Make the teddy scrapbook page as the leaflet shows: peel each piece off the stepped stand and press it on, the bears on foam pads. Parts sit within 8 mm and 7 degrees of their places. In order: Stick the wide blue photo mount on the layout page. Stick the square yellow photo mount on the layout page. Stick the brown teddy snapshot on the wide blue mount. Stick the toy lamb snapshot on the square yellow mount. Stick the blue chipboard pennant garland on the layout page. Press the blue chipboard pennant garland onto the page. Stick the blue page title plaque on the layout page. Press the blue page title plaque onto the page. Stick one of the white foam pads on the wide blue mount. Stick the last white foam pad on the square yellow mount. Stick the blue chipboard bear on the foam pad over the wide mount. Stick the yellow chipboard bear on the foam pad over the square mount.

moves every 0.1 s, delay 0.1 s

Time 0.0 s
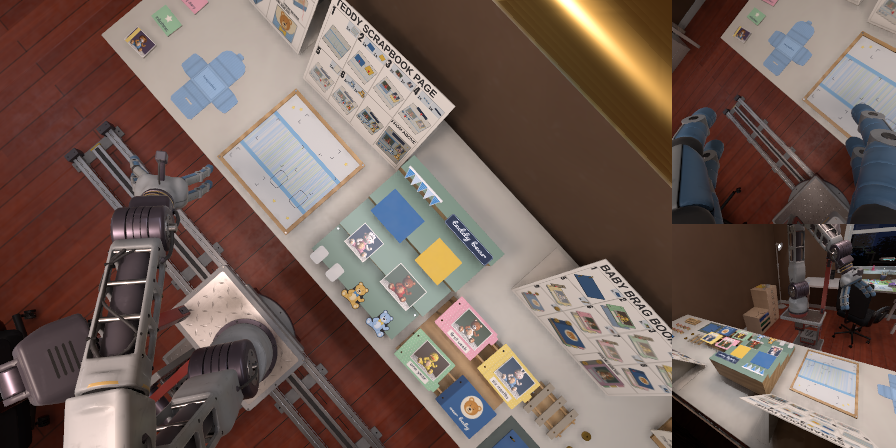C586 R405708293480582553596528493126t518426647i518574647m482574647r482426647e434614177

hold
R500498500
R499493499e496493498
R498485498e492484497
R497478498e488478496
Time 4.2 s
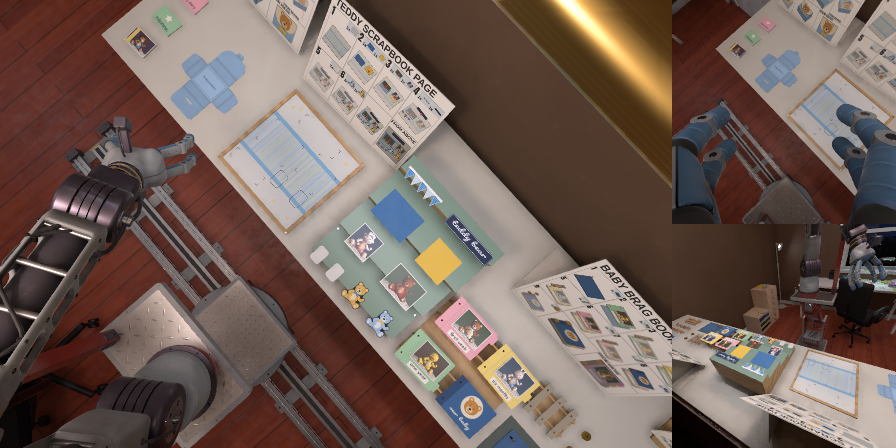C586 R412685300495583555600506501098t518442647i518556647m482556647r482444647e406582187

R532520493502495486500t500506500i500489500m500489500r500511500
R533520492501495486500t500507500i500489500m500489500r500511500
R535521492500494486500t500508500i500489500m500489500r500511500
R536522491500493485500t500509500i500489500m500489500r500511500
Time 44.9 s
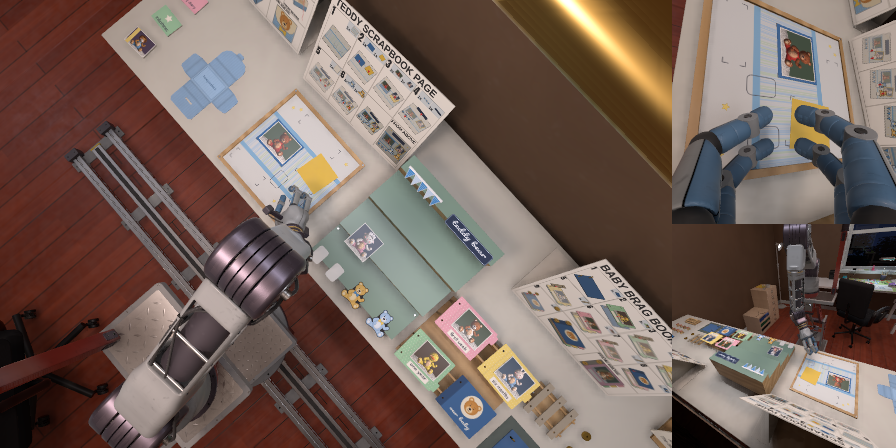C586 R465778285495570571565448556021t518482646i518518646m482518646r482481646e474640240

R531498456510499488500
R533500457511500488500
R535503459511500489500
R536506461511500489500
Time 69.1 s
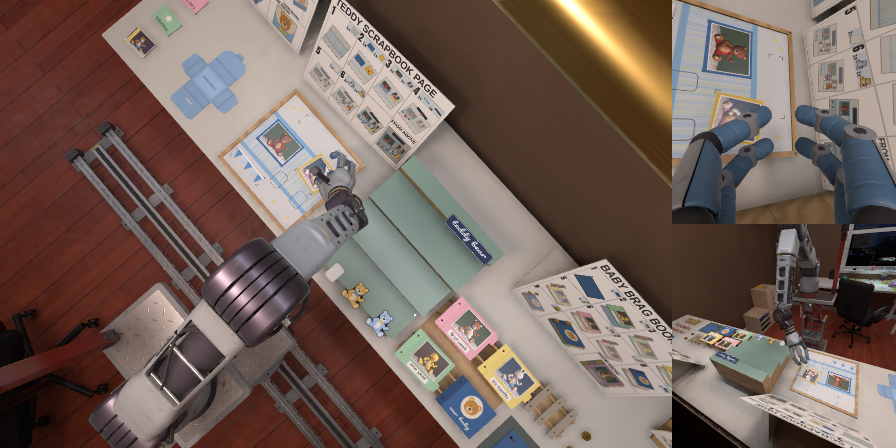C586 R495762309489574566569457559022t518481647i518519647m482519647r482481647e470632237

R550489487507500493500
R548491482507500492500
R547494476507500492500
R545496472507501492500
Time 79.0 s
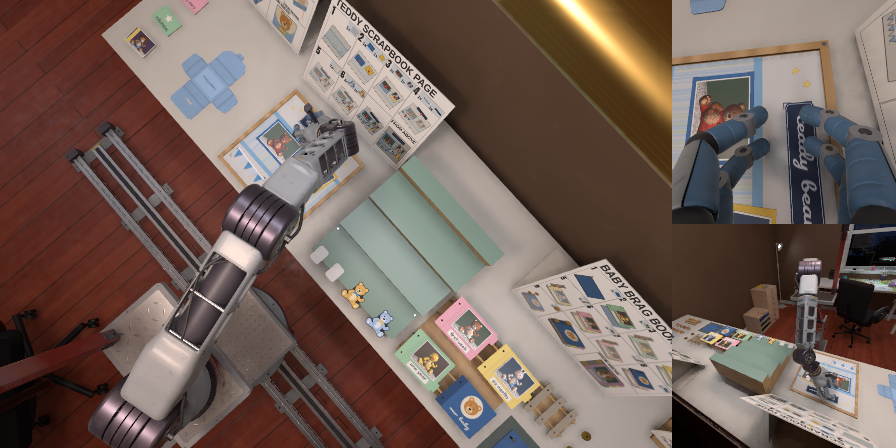C586 R469792348458582540576508564030t518477647i518523647m482526648r482477647e460676265

R494509505
R499509501
R498509500
hold
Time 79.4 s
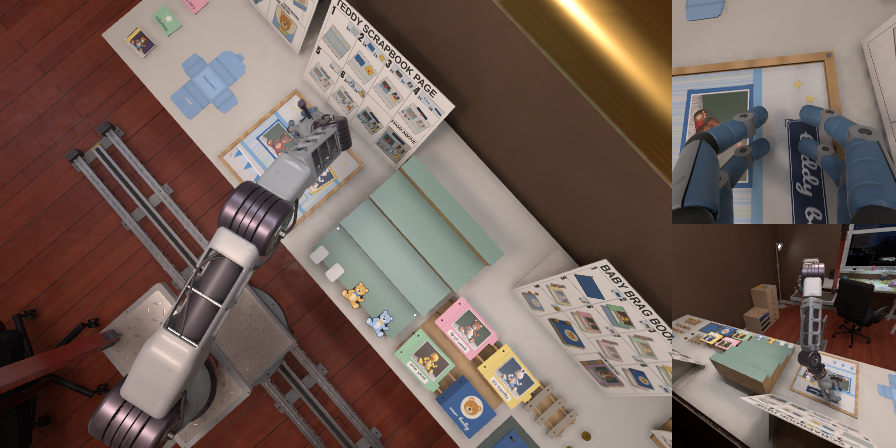C586 R467794350458581540577508564030t518477647i518523647m482521645r482477647e459678266

R498507497m500503503
R501501494
R506494489
R518493478m500503502
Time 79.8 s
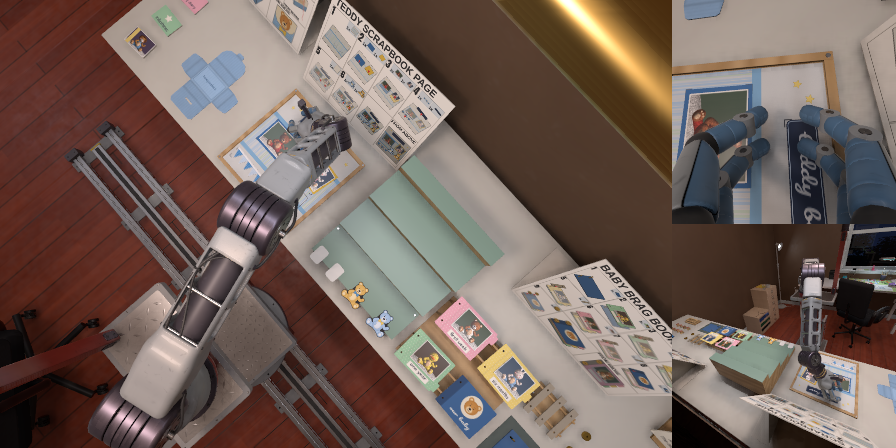C586 R467793349458582540576508564030t518477647i518523647m482522646r482477647e459676265

R528494468m500501501
R534499462m500499499
R532502464500500500500
R522508475
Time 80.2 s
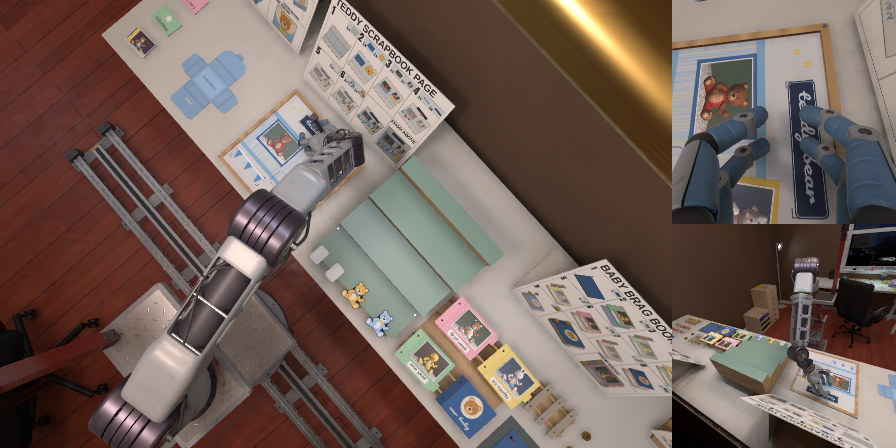C586 R477792338458581540577508564030t518477647i518523647m482524648r482477647e466672260

R510510489
R502510498
R500509498
hold
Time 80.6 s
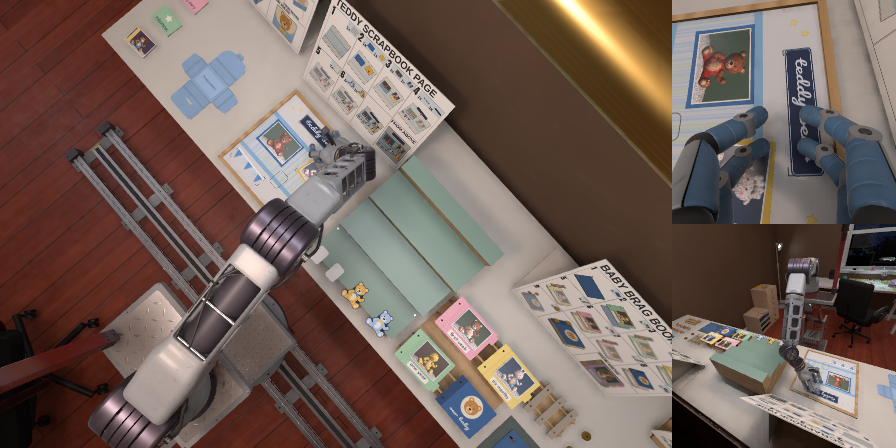C586 R483794332458581541576507564030t518477647i518523647m482520645r482477647e470673257

R499506497499500500500m500504503
R498494497502500498500m500505503
R497482497504500495500
R498481498504501495500
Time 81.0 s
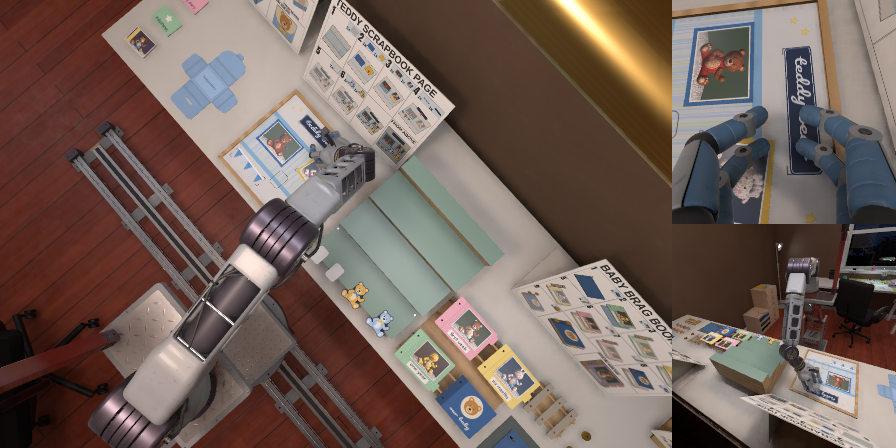C586 R483793331461582542576504564030t518477647i518523647m482523647r482477647e470667256

R499490499m500500499
R500499500m500499499
hold
R499500499t500502500i500499500m500499500r500501500
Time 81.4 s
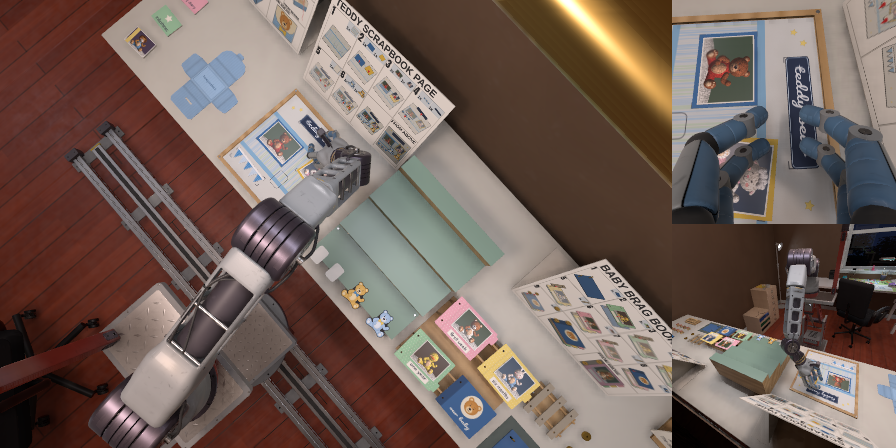C586 R483789330464582544577499564030t518477647i518523647m482523646r482477647e469664256

R495499488503500497500t500503500i500496500m500496500r500504500
R489497473506500494500t500505498i500493498m500494498r500507498
R484496461508499491500t500501500i500499500m500499500r500501500
R482497456509499490500i500500501r500500501
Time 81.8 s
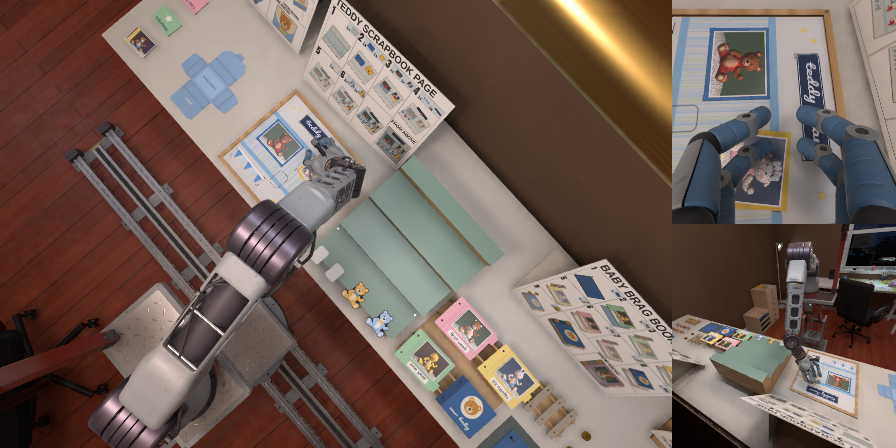C586 R480788323468581549577491564021t518481646i518519646m482519646r482481646e469659254

R480497453509500489500t500504499i500494499m500494499r500506499
R480497452509500489500t500501500i500499500m500499500r500500501
R480498452509499489500t500499500
R480498451510499489500t500498501i500503501m500502501r500497501
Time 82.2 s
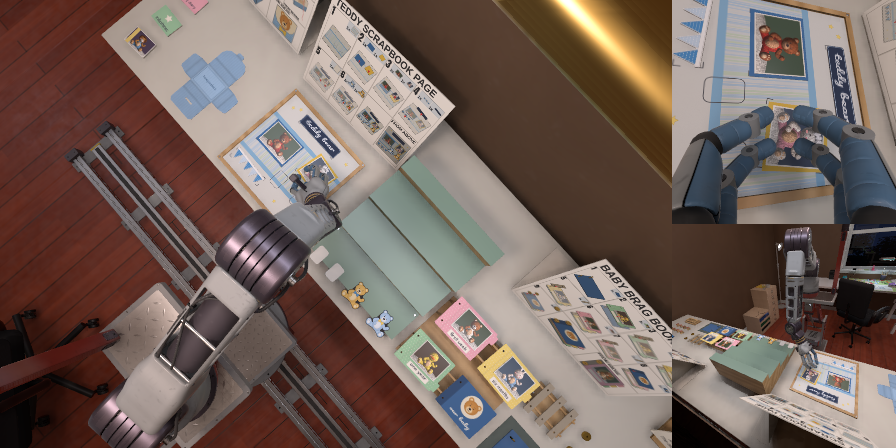C586 R470787301482578560573469561019t518482646i518517646m482518646r482482647e469646248

R479498450510499488500
R480497449510500488500
R481498449510500488500
R481499448511499487500
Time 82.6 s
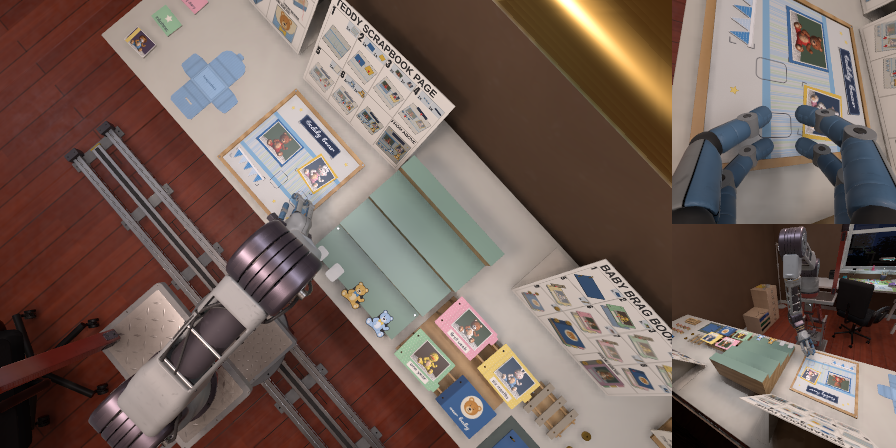C586 R463786282493572569567452557022t518481647i518519647m482519646r482481647e473646245

R484500448511499487500
R488502447512499487500
R495504449512499487500
R503506452513499487500
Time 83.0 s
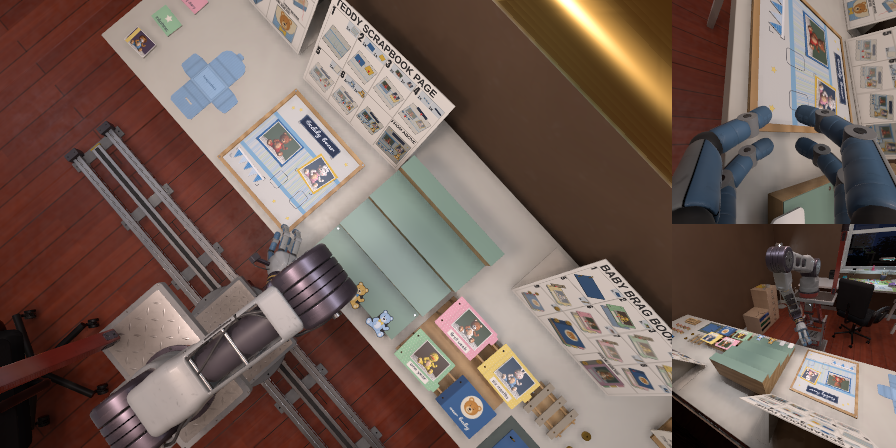C586 R457786257506559580553430548022t518481647i518519647m482519646r482481647e492667232

R512508459512499488500
R520510467510500490500
R525510479508499492500
R529510490506499494500
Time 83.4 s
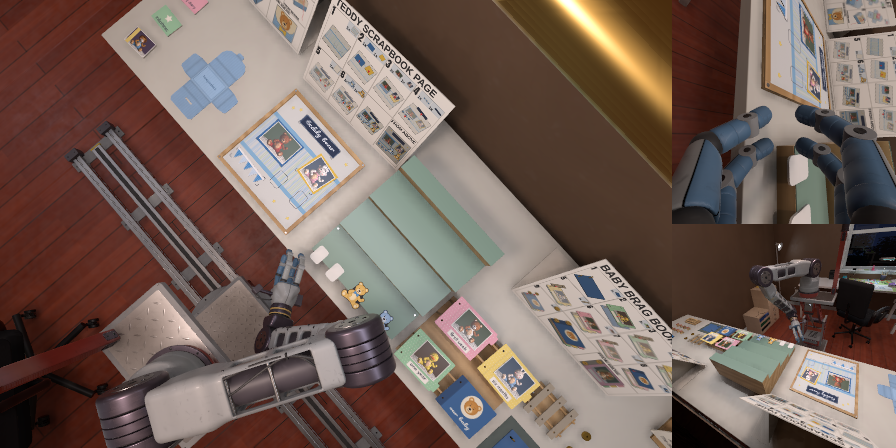C586 R464789243514545588540416537022t518481647i518519647m482519646r482481647e507683201

R527509499504500496500
R520506506
R512503508
hold
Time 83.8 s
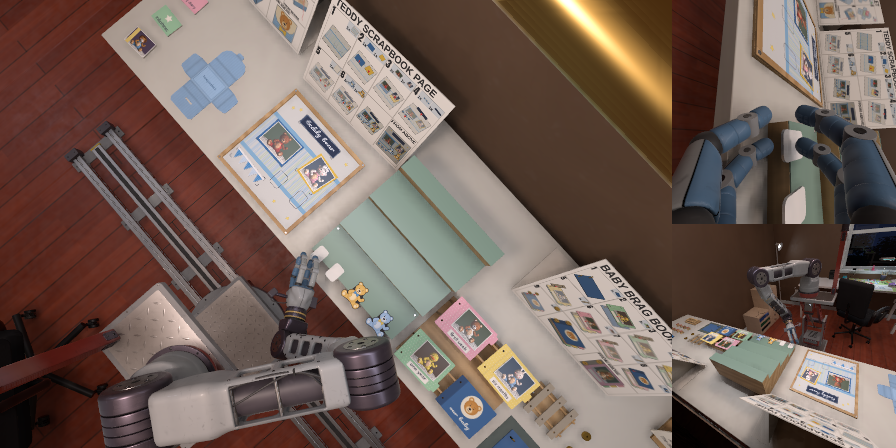C586 R473792245515542590537414534022t518481647i518519647m482519646r482481647e508683197

R501500502
hold
hold
Rt500504500i500496500m500497500r500504500
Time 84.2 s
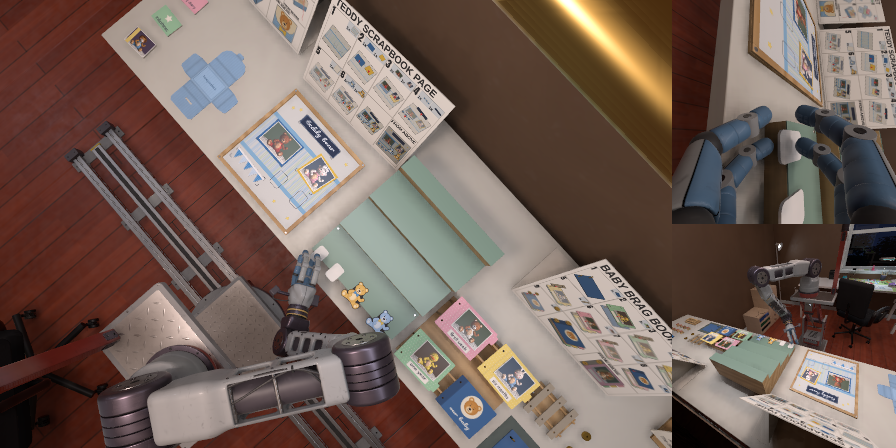C586 R473792245515542590537414534022t518481647i518519647m482519646r482481647e508683198

Rt500505500i500495500m500495500r500506500
Rt500505500i500495500
Rt500505500i500495500m500495500r500506500
Rt500505500i500495500m500495500r500506500
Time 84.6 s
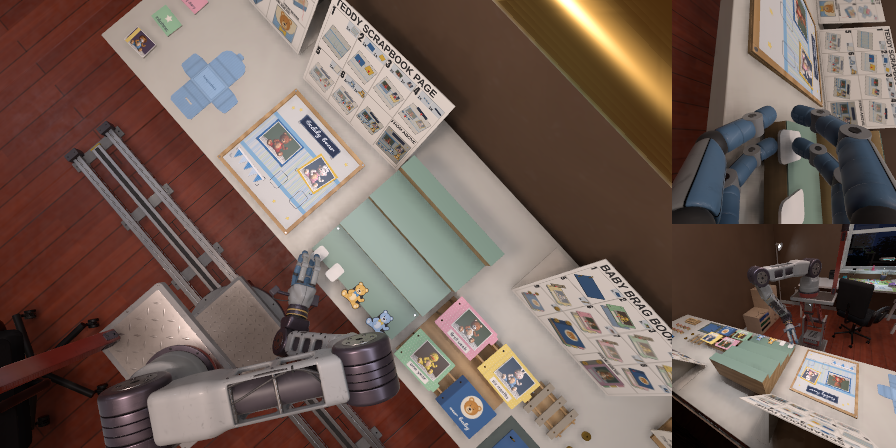C586 R473792245515542590537414534011t518487647i518514647m482514646r482487647e508683198

Rt500505500i500495500m500495500r500506500
Rt500505500i500495500m500495500r500506499
Rt500505500i500495500m500495500r500506499
R500495499t500504500i500495500m500495500
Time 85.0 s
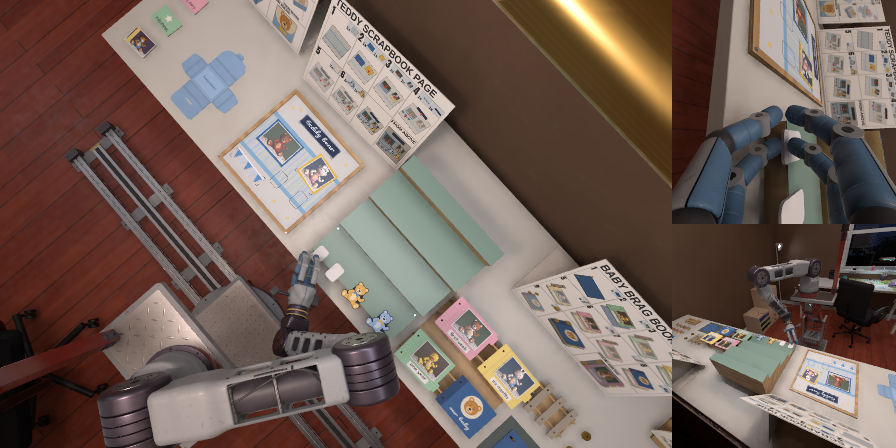C586 R473792245515542590537414534000t518493647i518508647m482510647r482492647e508683198

R499487499t500502499i500496498m500495498r500505498
R496478500t500506497i500490495m500490495r500511495
R492472503t500502498i500496497m500495497r500506497
R486475511499500501500
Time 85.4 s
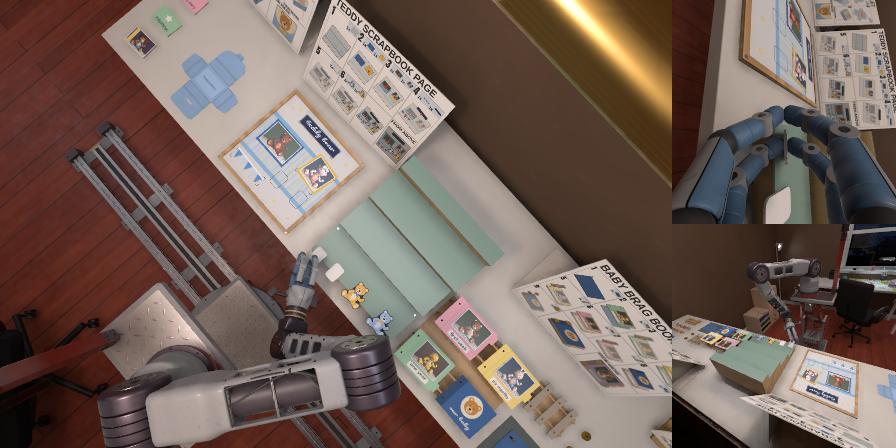C586 R472785245515542589537414534000t518494647i518506646m482509647r482493647e507678198

R478485522498500502500
R473494533497500503500
R472499540497500504500
R474501545497501504500
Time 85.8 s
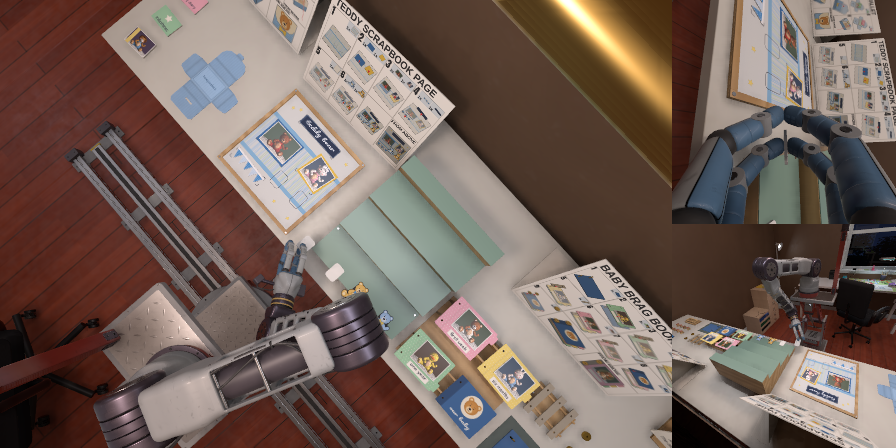C586 R462780258513546588541417537000t518494646i518507646m482509647r482493647e496670226

R477501548497501504500
R479501549497501503500
R482502549497501503500
R482503550497501504500
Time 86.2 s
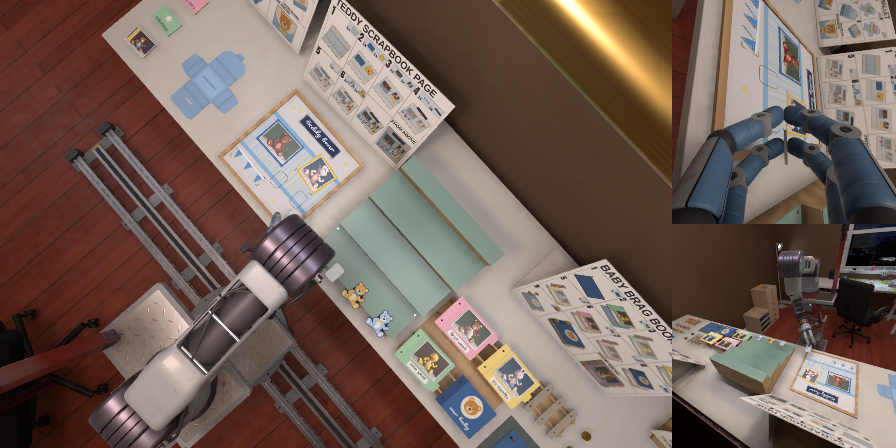C586 R454780276512549586545420540000t518494646i518507646m482509647r482493647e477665249

R483502550497501504500
R483503548496501503500
R485505546496501503500
R487510538497501503500
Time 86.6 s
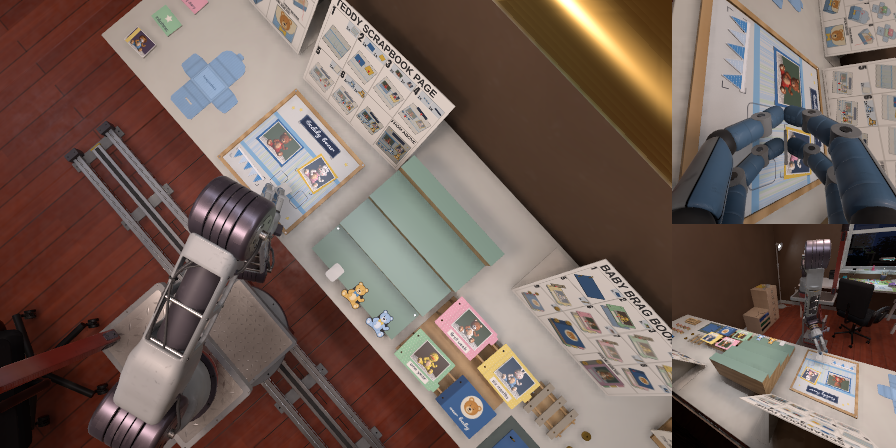C586 R446782299510554583551425543000t518494646i518507646m482509647r482493647e450656266

R491517525
R495520513499500501500
R498517505
R500511501
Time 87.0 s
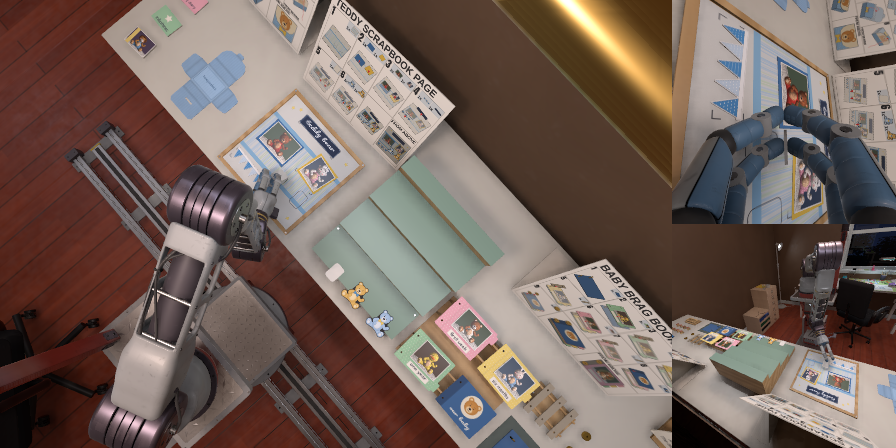C586 R443789307509556582553427544000t518494646i518507646m482509647r482493647e444662270

hold
hold
R500500499
hold
R501500500497501503500t500501499i500498499m500497498r500503498
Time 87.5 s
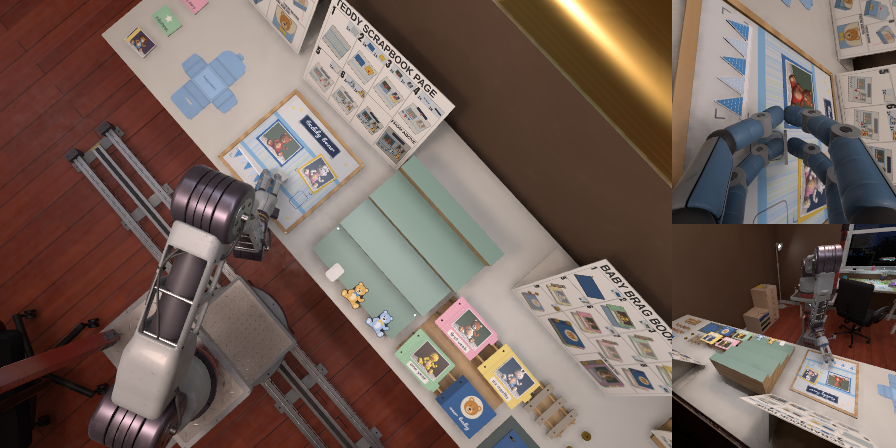C586 R443790307509556582552427544000t518494646i518507646m482509647r482493647e445663270

R502500502492501509500t500495500i500504500m500502499r500497499
R503500503488500514500t500489501i500510501m500508500r500490500
R504500504487500516500t500488501i500512501m500509501r500488501
R504500504487500516500m500508501r500488501
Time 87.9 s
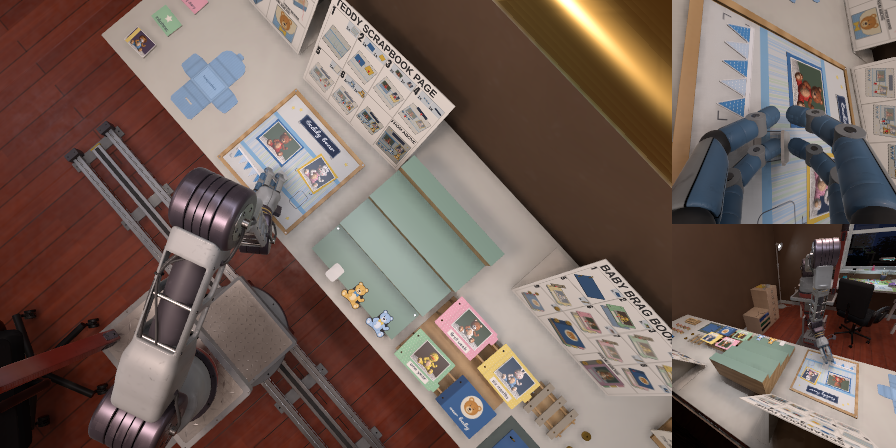C586 R444791307499568574564444552014t518484647i518514647m482515646r482486646e448655266

R504501504487500516500r500491500
R504503503486499516500r500494500
R503504502486499516500
R503505502486500516500
